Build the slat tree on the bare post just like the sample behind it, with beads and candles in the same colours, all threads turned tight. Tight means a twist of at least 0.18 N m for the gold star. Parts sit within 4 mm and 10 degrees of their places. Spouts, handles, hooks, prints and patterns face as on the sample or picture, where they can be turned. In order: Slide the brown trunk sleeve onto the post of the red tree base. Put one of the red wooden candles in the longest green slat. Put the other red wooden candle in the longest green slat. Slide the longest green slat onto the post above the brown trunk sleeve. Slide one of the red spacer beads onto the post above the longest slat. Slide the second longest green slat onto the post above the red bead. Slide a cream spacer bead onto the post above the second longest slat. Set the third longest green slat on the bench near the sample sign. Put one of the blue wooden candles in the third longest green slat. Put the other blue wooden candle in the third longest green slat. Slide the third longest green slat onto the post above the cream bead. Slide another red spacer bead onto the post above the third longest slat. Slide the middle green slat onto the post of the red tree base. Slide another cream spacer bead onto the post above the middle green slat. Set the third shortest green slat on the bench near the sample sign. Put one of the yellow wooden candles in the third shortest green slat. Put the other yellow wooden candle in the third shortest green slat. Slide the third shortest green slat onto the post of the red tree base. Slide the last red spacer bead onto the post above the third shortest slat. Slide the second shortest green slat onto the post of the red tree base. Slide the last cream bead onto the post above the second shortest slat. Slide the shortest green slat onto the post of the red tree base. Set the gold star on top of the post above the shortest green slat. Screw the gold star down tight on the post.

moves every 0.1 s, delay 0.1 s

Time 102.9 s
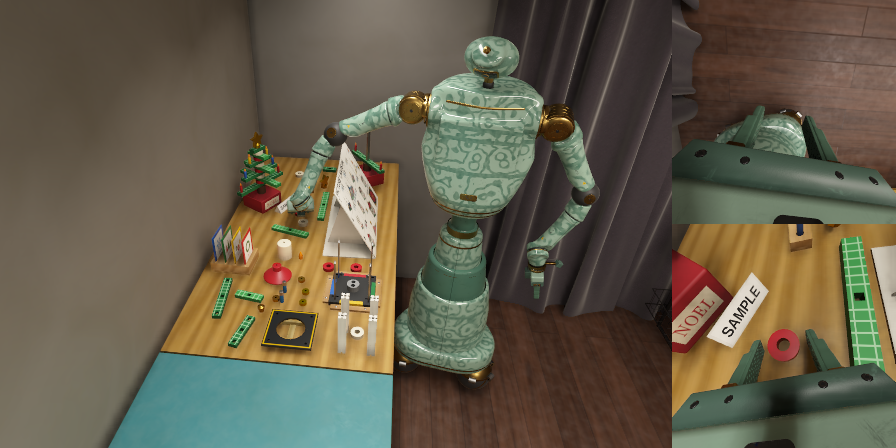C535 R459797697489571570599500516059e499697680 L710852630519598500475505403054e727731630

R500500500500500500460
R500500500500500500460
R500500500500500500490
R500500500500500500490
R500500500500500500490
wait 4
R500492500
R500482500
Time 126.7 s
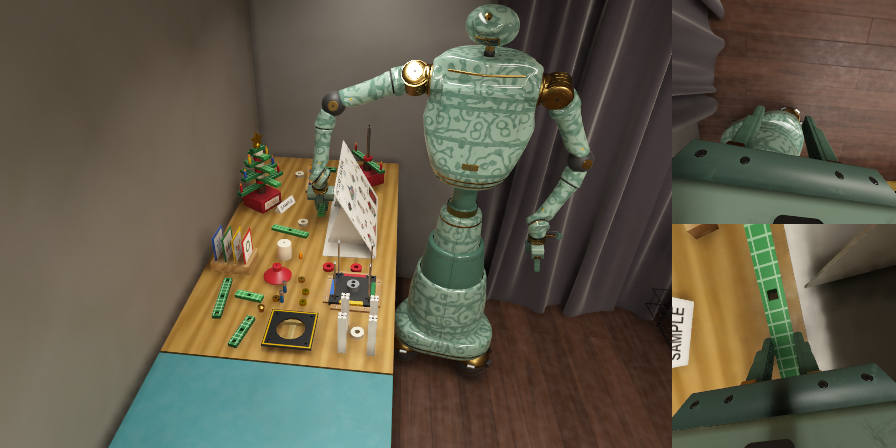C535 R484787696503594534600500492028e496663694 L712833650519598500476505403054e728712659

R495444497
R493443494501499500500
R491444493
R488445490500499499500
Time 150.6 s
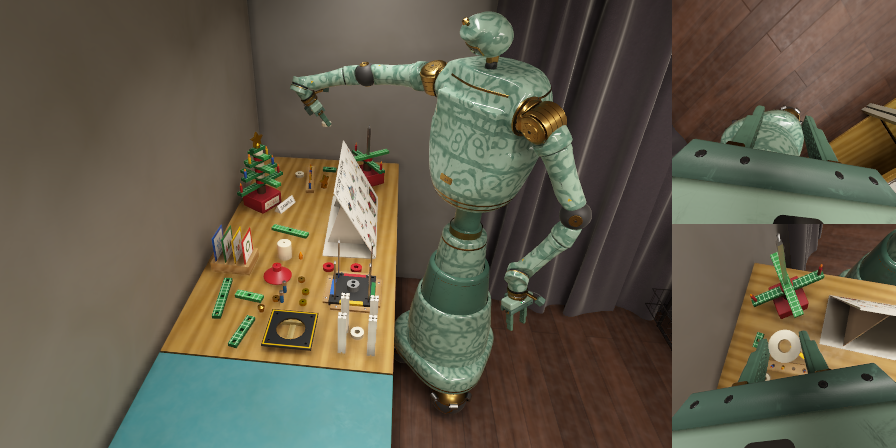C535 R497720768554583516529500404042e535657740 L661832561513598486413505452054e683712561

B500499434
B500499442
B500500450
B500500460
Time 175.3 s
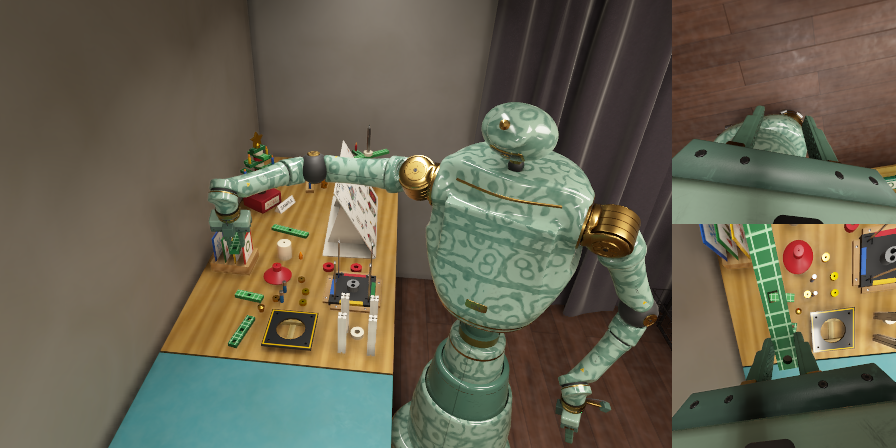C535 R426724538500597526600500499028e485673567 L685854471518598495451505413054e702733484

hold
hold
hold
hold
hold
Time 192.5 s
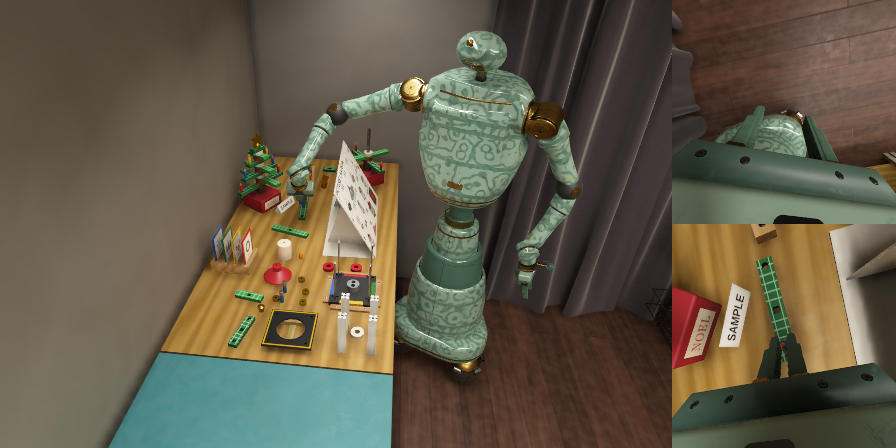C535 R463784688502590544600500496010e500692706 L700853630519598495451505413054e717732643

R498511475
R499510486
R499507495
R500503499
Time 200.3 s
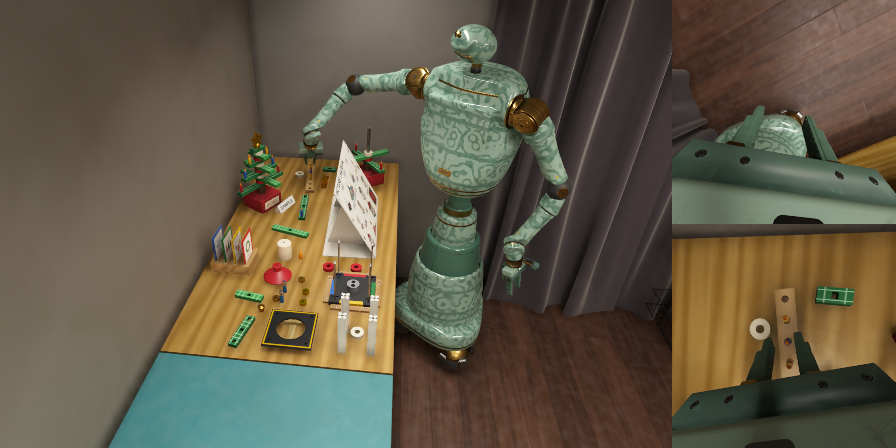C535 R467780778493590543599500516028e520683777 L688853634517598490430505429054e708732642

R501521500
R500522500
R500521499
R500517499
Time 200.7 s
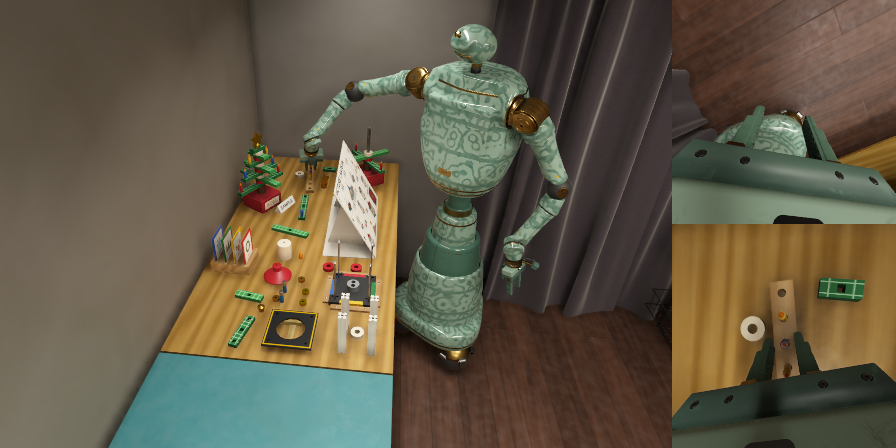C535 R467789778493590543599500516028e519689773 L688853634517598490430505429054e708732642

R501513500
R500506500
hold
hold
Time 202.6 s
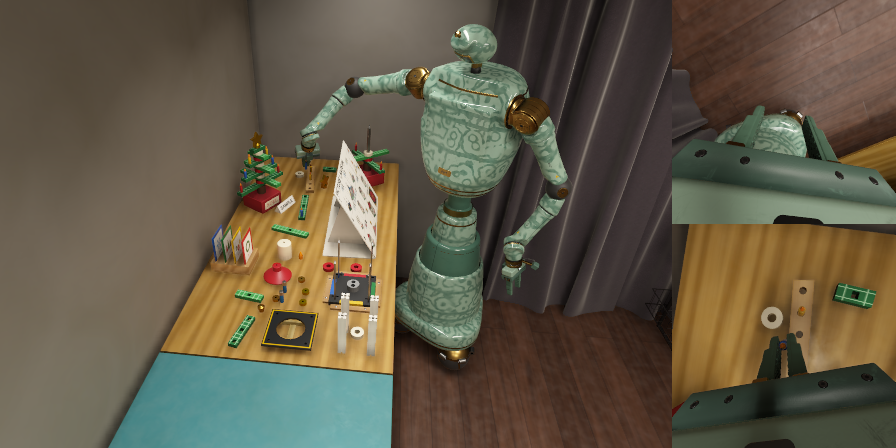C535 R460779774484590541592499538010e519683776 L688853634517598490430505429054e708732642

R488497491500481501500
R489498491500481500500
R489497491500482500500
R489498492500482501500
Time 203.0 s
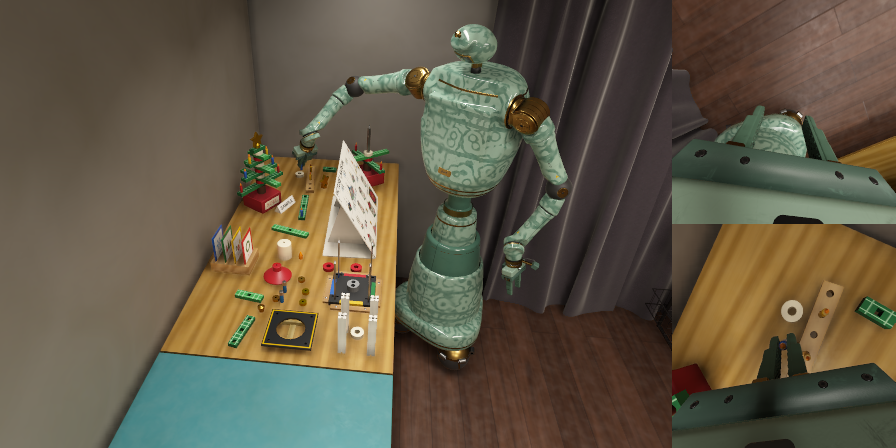C535 R455778770473590534578499562010e519683776 L688853634517598490430505429054e708732642

R489498491500481501500
R490498491500481500500
R491498490500481500500
R491499489500482500500
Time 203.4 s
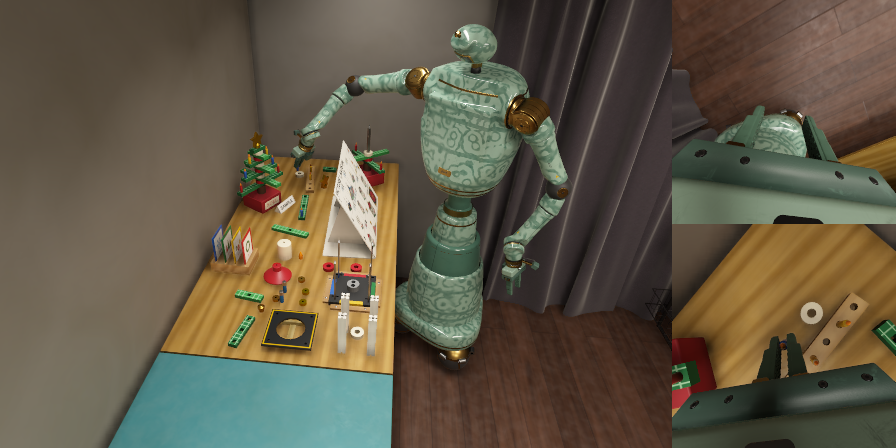C535 R451778766465590526558499581010e520682777 L688853634517598490430505429054e708732642

R492499489499482501500
R493499488499481501500
R494499488500481500500
R494499488500481500500
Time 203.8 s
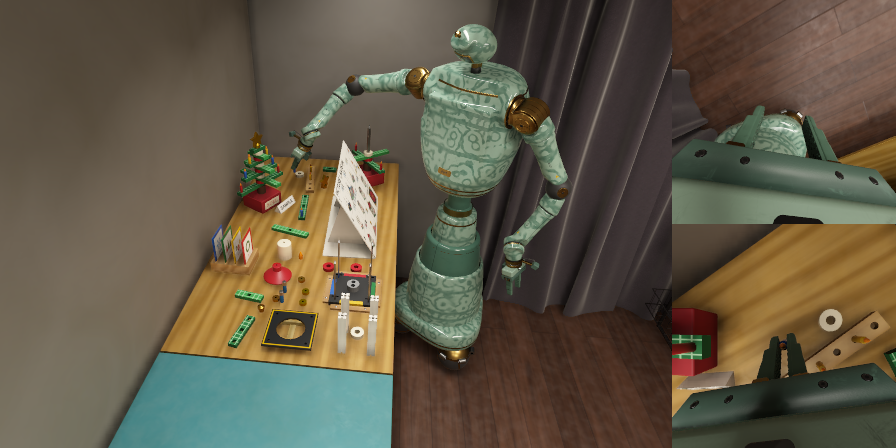C535 R448778761459590515534500594010e520682778 L688853634517598490430505429054e708732642

R495499487500482500500
R497500487500482501500
R499500486500481501500
R501500487500481500500
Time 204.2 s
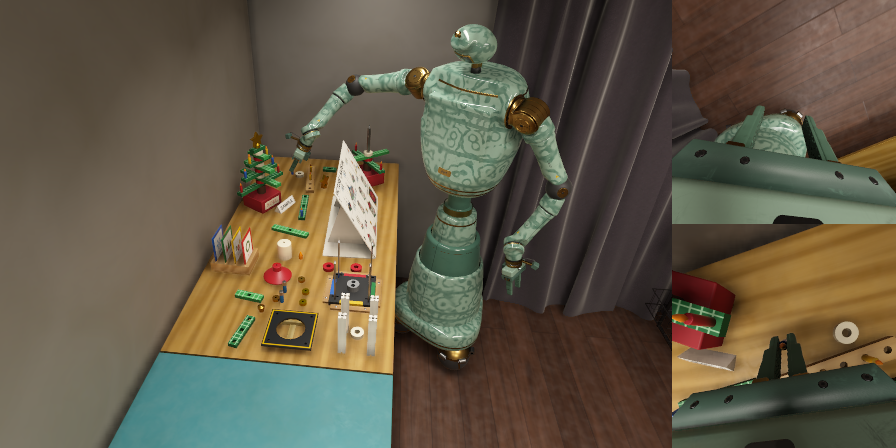C535 R446778755456590503507500600010e520682778 L688853634517598490430505429054e708732642

R502500487500481500500
R503500487500481500500
R504500487500482500500
R506501488500482500500
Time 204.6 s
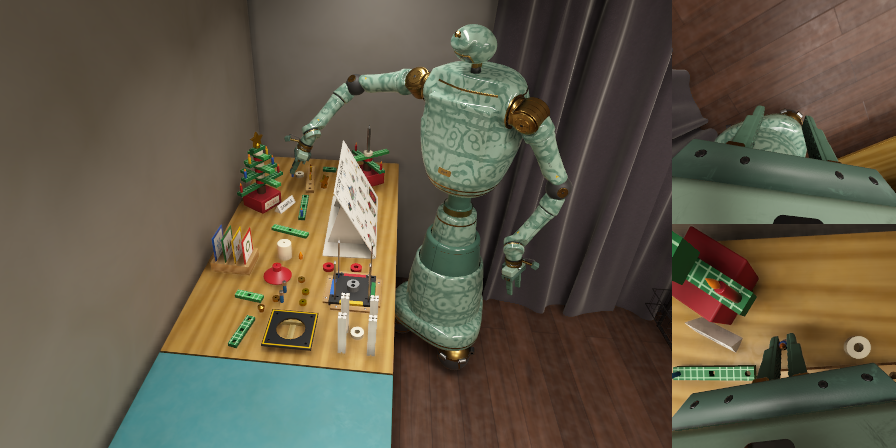C535 R448778749457590491479500598010e520681779 L688853634517598490430505429054e708732642

R507501488500481500500e499496500
R507501488500481500500
R507501488499481500500
R509502489499481500500
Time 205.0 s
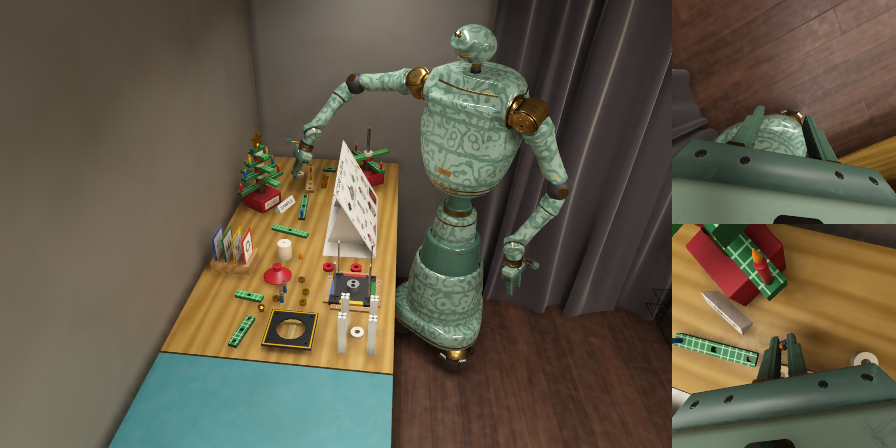C535 R451779744461590479453500588010e520681779 L688853634517598490430505429054e708732642

R509501489500481500500
R510501489500481500500
R510502489500481500500
R510503490500481501500
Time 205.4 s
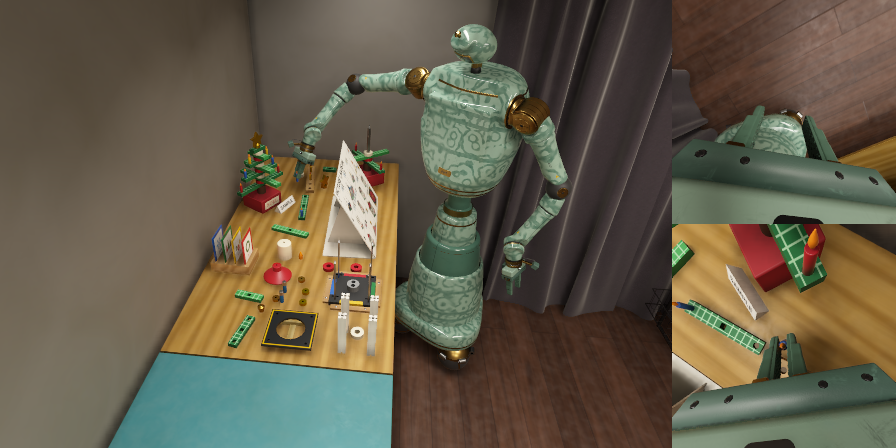C535 R455779740468590470431500572010e521681779 L688853634517598490430505429054e708732642

R510503491500481500500
R511503491500481500500
R511504490500481500500
R513506490500481500500
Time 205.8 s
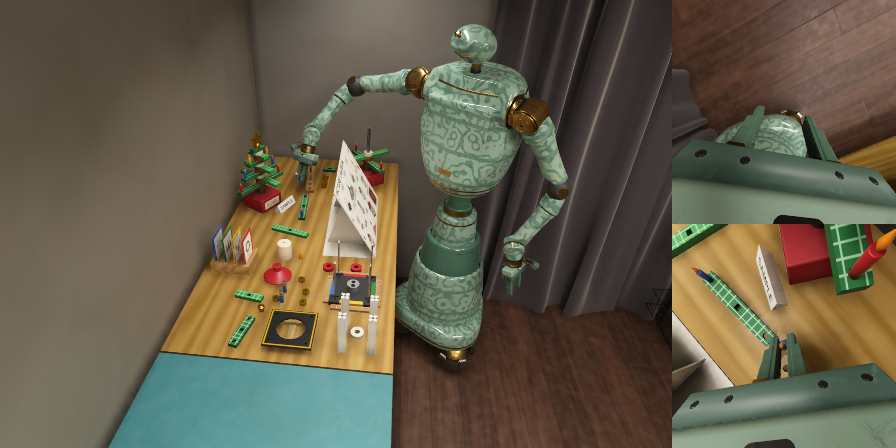C535 R459781736478590462414500551010e521684778 L688853634517598490430505429054e708732642

R513508490500482500500
R512510491500485501500
R511512491500488501500
R508513494500493500500
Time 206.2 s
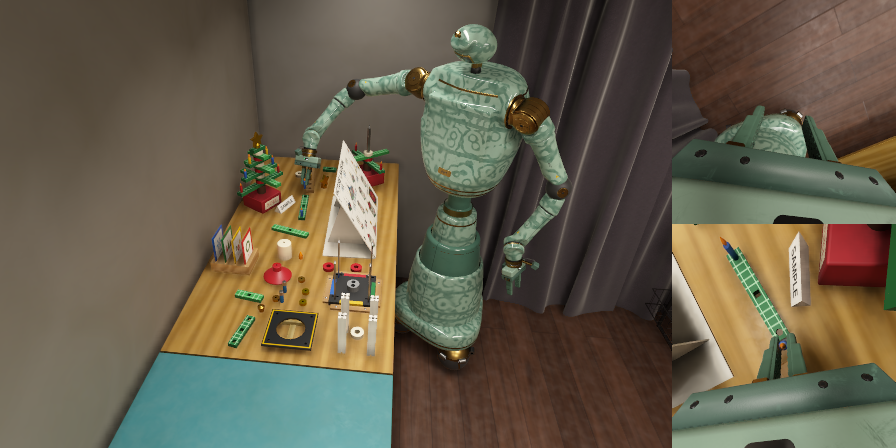C535 R464785732487590458405500530010e521687776 L688853634517598490430505429054e708732642

R504512497500496500500
R502507499
R501502500
hold
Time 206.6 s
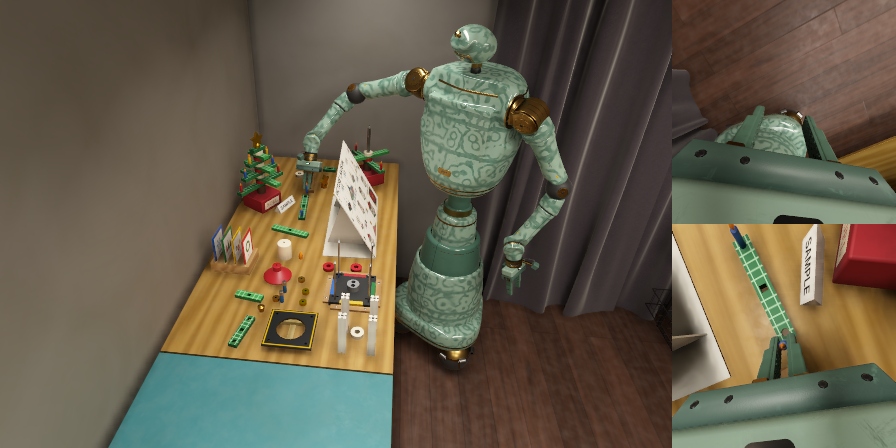C535 R466789731488590457404500527010e521690775 L688853634517598490430505429054e708732642

hold
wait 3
R498501495
R496501490501500500500
R496503489
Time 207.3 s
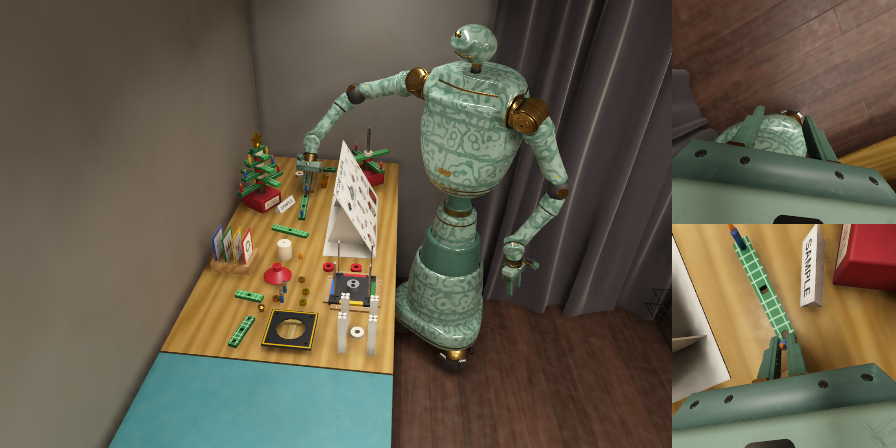C535 R465789729488590458404500527010e520691773 L688853634517598490430505429054e708732642

R497504493
R500505497
R500505499
R500506500
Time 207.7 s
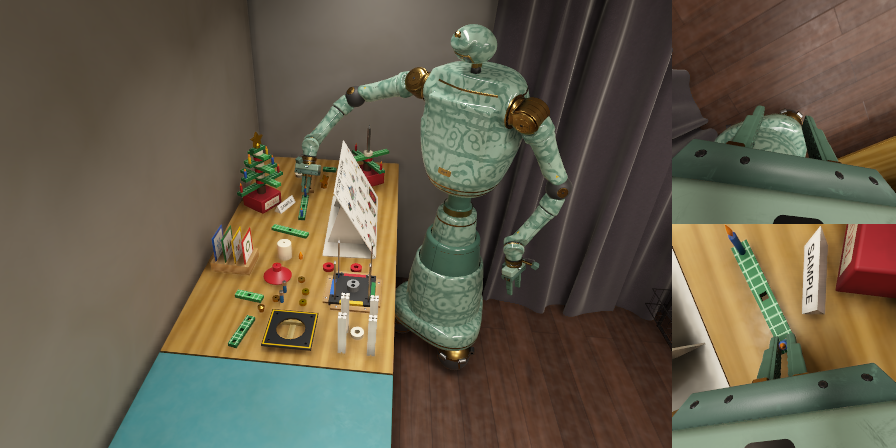C535 R464791727488590458404500527010e520693771 L688853634517598490430505429054e708732642

R500507500
R500508500
R501512500
R500514499
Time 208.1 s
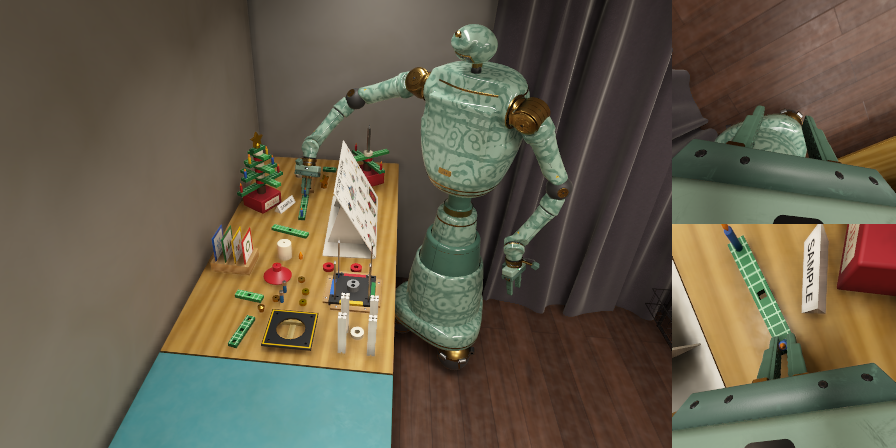C535 R464794727488590458404500527010e520695770 L688853634516598490430505429054e708732642

R500514498
R501515498
hold
hold
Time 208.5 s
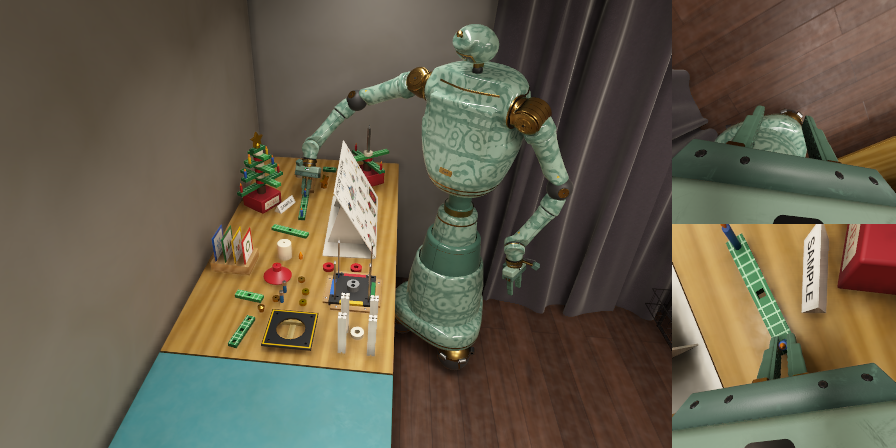C535 R464794727487590458404499527010e520696769 L688853634516598490430504429054e707732642

R501508500
R501502500500500499513
R500500500
hold
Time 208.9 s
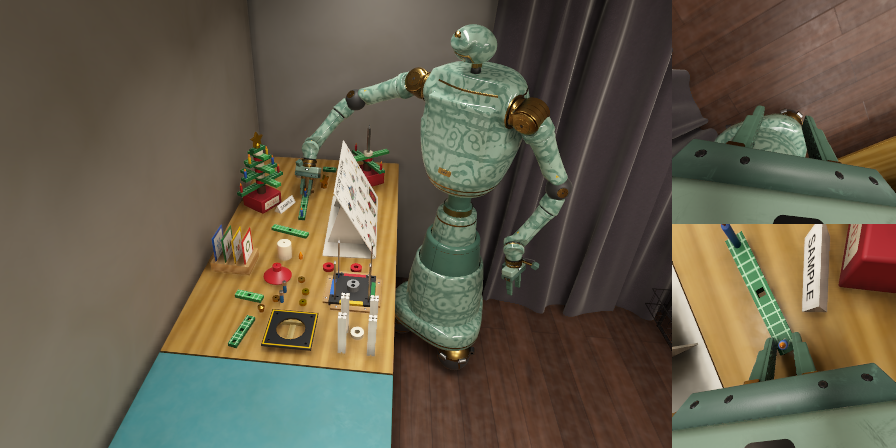C535 R464794727488590458404500527023e520696770 L687853634517598490430505429054e708733642

hold
R501498500
R500493502
R501485504
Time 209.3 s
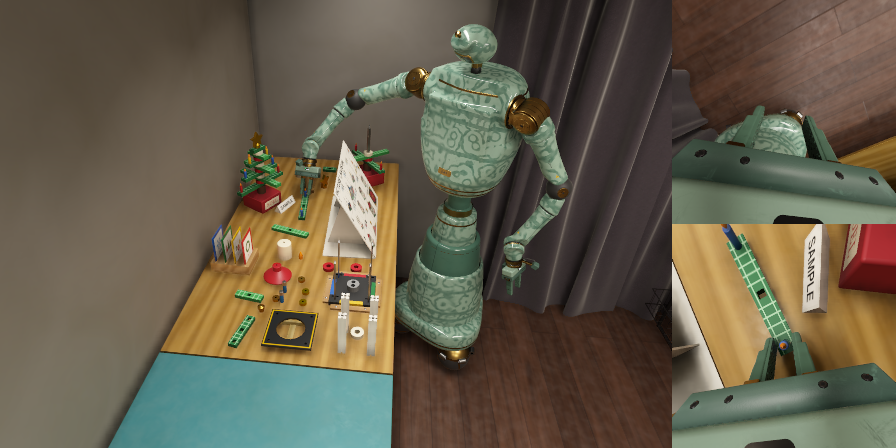C535 R464793727488590458404500527023e520695771 L688853634517598490430505429054e708732642

R502476505
R502471504
R501474499501498500500
R500481491502496499522
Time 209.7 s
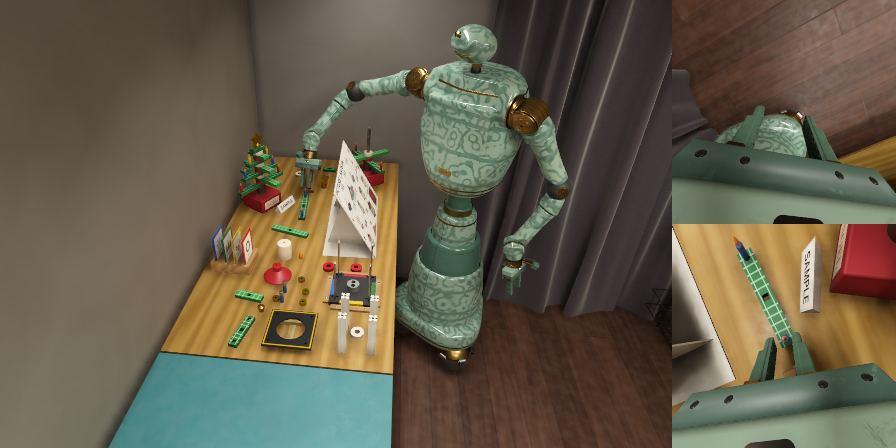C535 R465783729488590458404500527023e520688775 L688853634516598490430505429054e708732642

R499490480503493499500
R499497472504490499500
R499505471504488499500
R499511473504488499500
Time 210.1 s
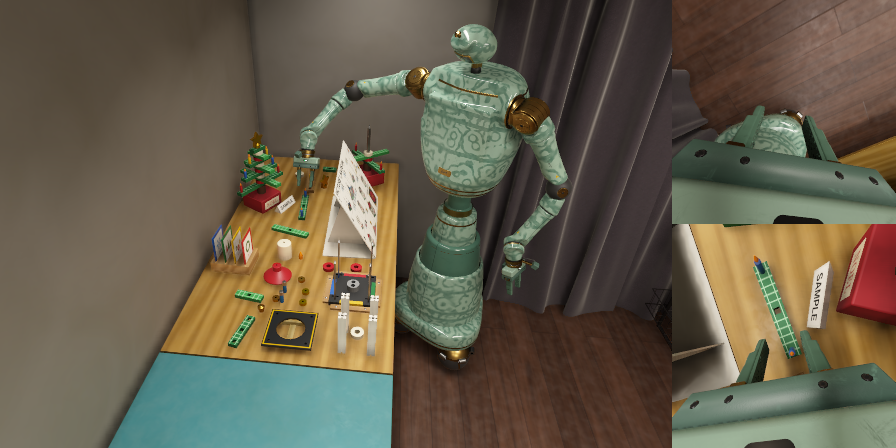C535 R464781719495592462401500513045e517688770 L688853634517598490430505429054e708732642

R500516480504490499500
R500518487504493500500
R500517493502496500500
R500513497
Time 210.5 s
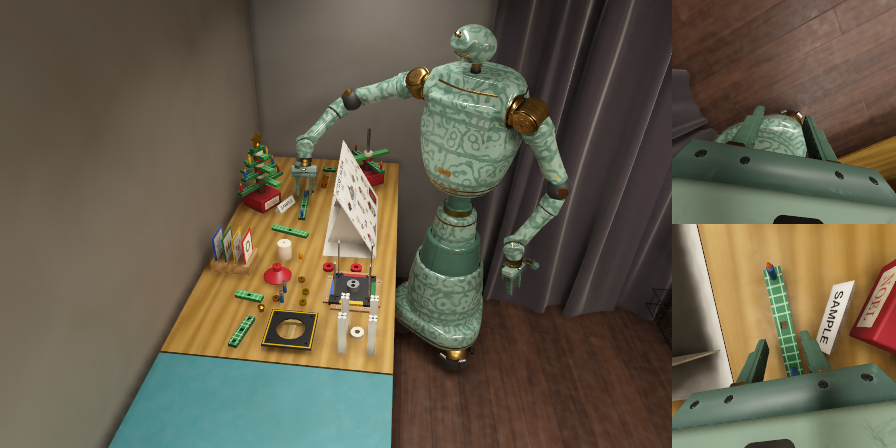C535 R464788712500594466400500502045e515694760 L688853634517598490430505429054e708732642

R500507499
hold
hold
hold
hold
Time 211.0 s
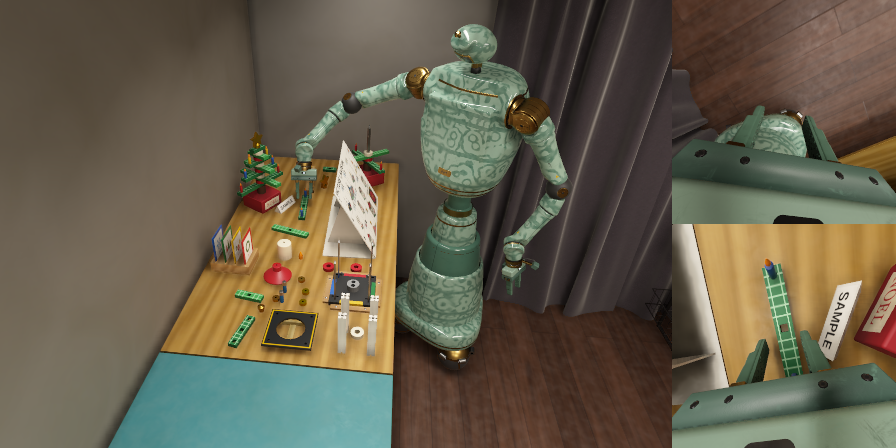C535 R464790712500594466400500502045e516695759 L688853634517598490430505429054e708732642

R500504504
R500509506
R500515505
R500517502
R500515501
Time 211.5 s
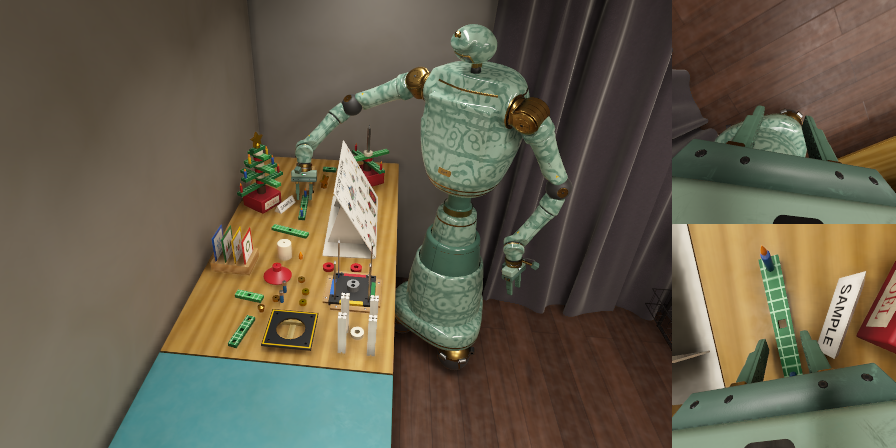C535 R464794714500594466400500502045e516699756 L688853634517598490430505429054e708732642

R500511500
R500506500
hold
hold
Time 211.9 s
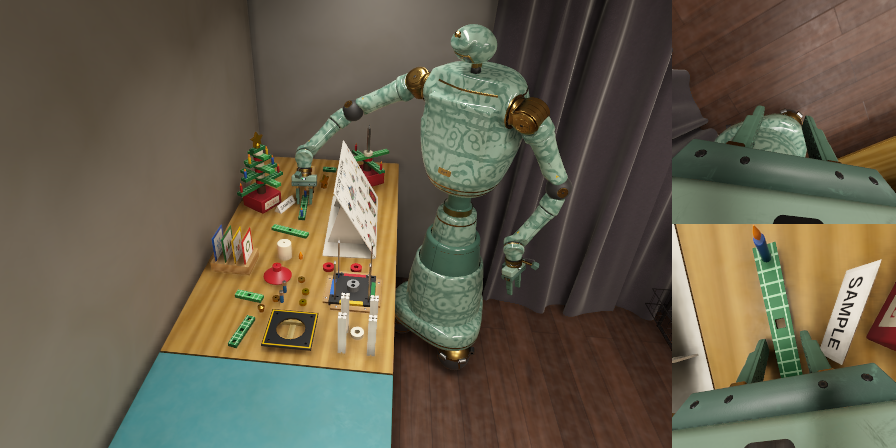C535 R464798714500594466400500502045e517702754 L688853634517598490430505429054e708732642

R500500500500501501460
R500500501500500501460
R500500501500500500460
hold
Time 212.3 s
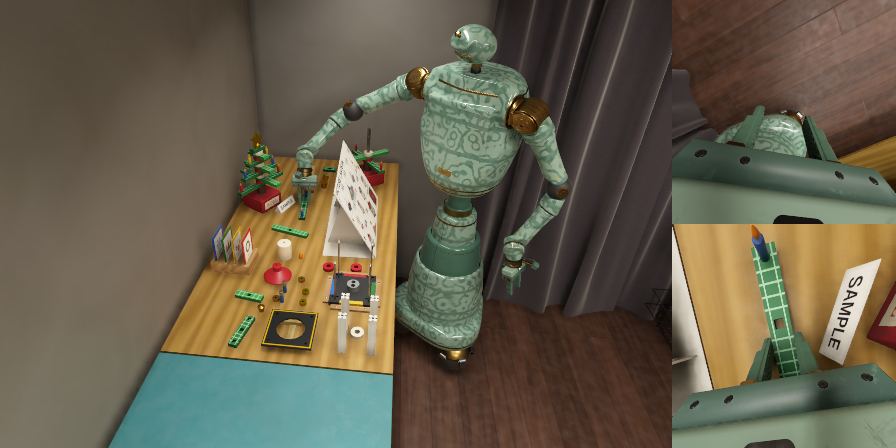C535 R464798714499594466400500502028e517702754 L688853634517598490430505429054e708732642

hold
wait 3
R500492500
R500482500
R500468500500499500500
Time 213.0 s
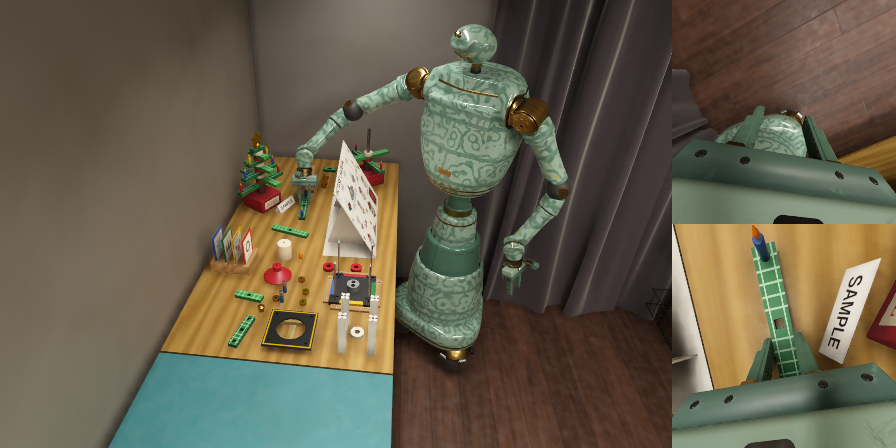C535 R464796714499594466400500502028e517699757 L688853634517598490430505429054e708732642

R500458499500498500500
R501451500500496500500
R502447500500493499500
R502446500500489499500
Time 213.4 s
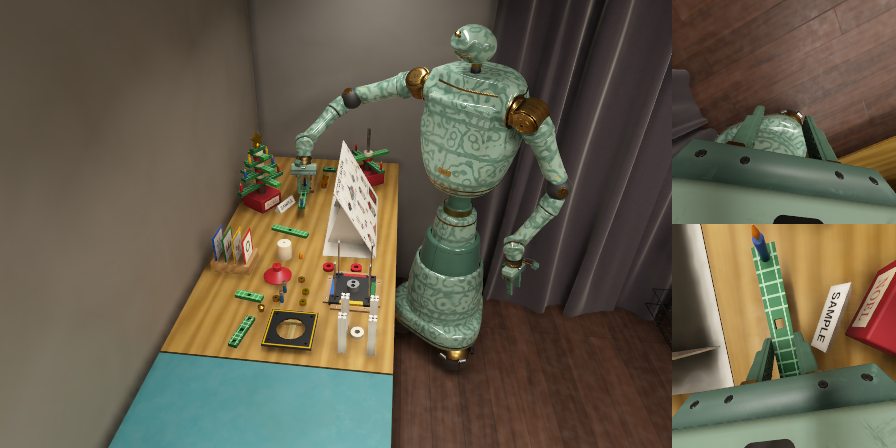C535 R464779714500594466400499498028e515686767 L688853634517598490430505429054e708732642

R502446500500485500500
R502446500500483500500
R502446501500482499500
R503446501500481499500
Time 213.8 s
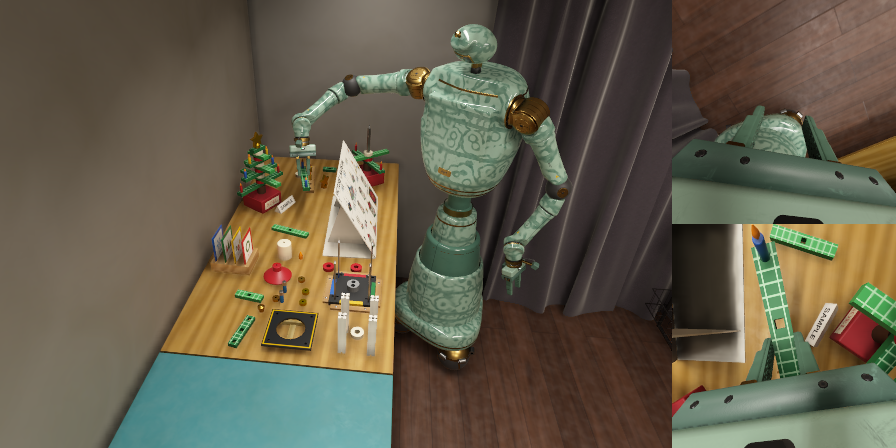C535 R465756714507594467403499477028e515677772 L688853634517598490430505429054e708732642

R503446502499481500500
R503446503499481500500e498482501
R503445504500481500500
R504446505500481500500
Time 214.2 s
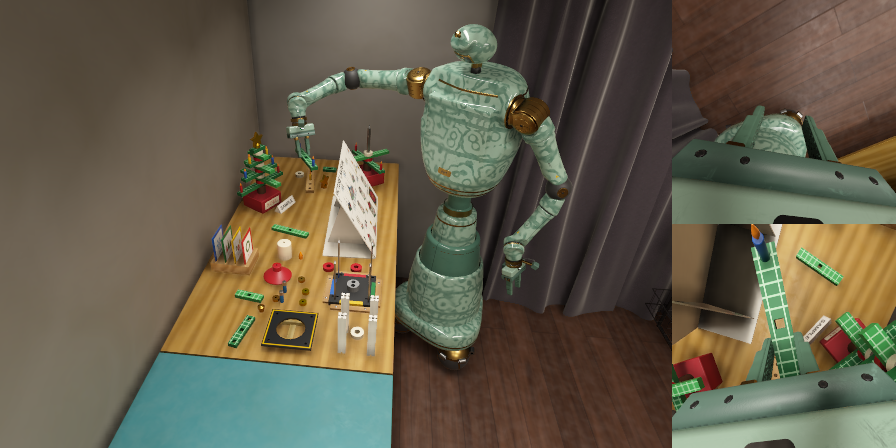C535 R466734715516594470412499452028e515670773 L688853634517598490430505429054e708732642

R504449506500482499500
R504454506500484499500
R504460506500486499500
R504467507500488500500
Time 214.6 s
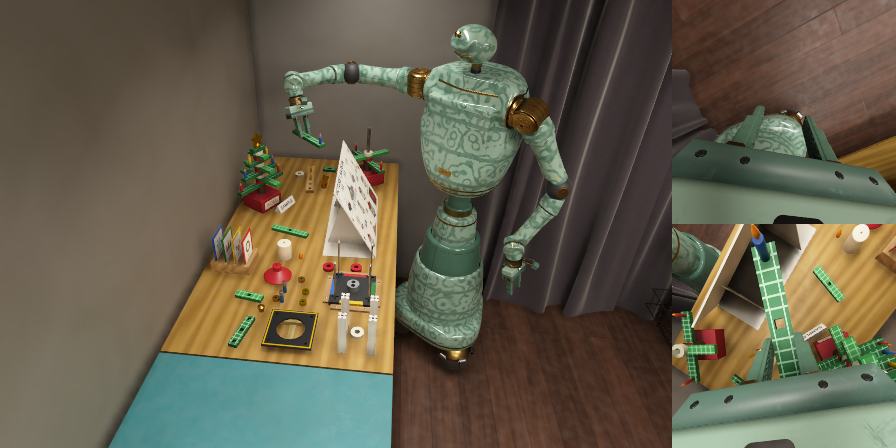C535 R467713718522594475426499432028e515665772 L688853634517598490430505429054e708732642

R504474507500490500500
R503482506500493500500
R502488505500496499500
R501494503
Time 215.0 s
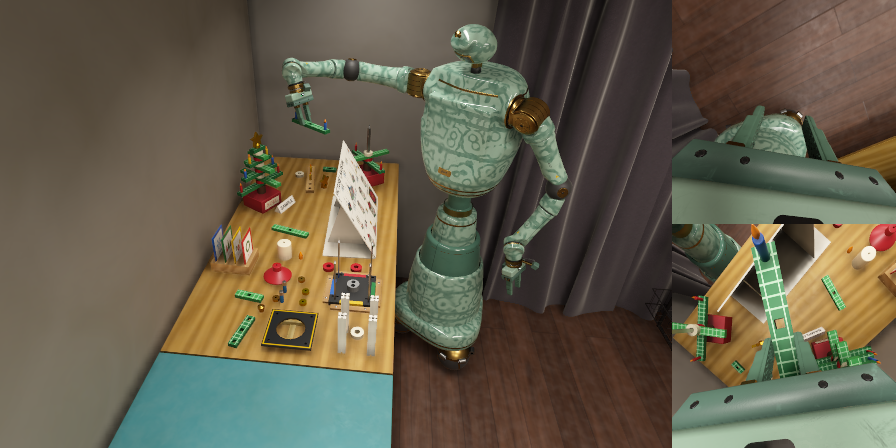C535 R468704721525594478436499424028e514662771 L688853634517598490430505429054e708732642

R501498501500499500500
hold
hold
B500501499
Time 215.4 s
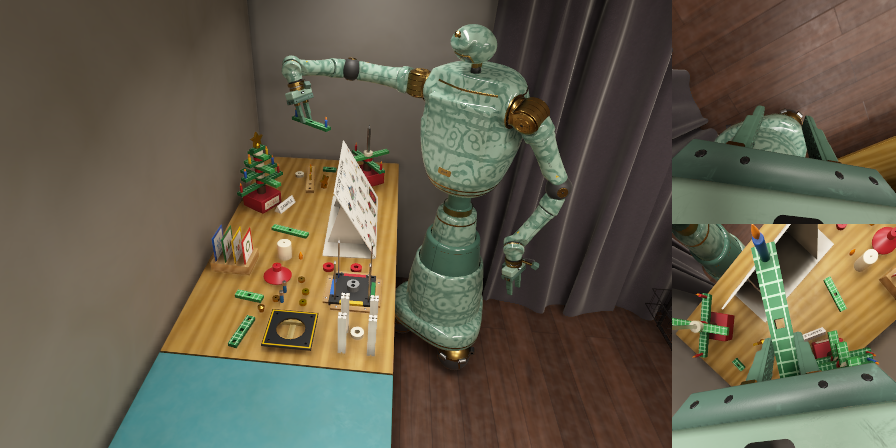C535 R468703721526594478437500423028e514662772 L688853634517598490430505429054e708732642

B498504492
B495511480
B492519465
B490526451
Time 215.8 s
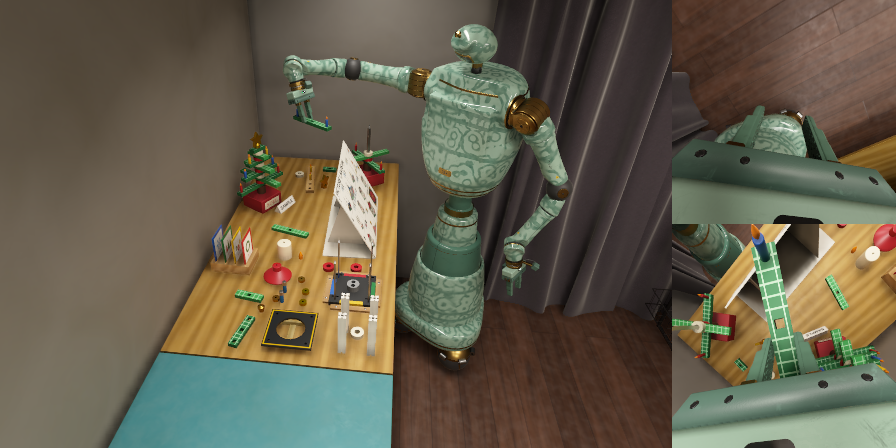C535 R472703727526594477434500425028e523662776 L688853631516598489427505432054e709732636

B487532439
B486536432
B485538428
B485539426
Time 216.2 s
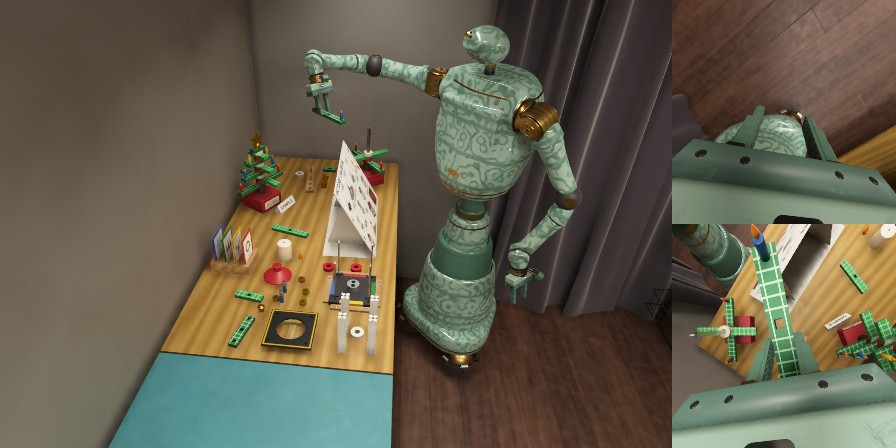C535 R490703746521594474423500437028e545662786 L688853618514598487417505444054e709732622

B485538428
B486535434
B488531443
B490525453
